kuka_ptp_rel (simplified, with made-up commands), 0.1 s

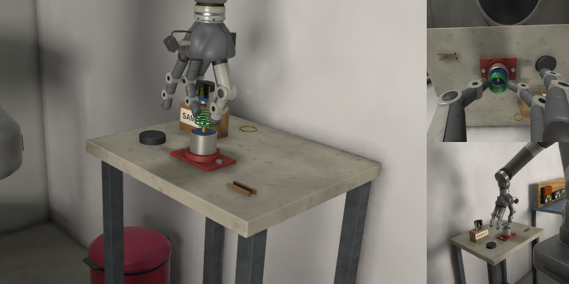R joints 47 26 54 114 -43 63 -92, 533 -18 909, -1 0 -100, -9 100 0, 37, tips 0 -32 176, 30 95 177, 0 29 178, -30 95 176. Torso joints 666. Base. Camera -20 -857 1187, 54 78 -33, 83 -55 4

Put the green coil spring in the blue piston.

PTP_REL {A1 -0.17, A2 0.22, A3 -0.21, A4 0.26, A5 -0.14, A6 -0.49, A7 0.41}
GRIP(22.9)
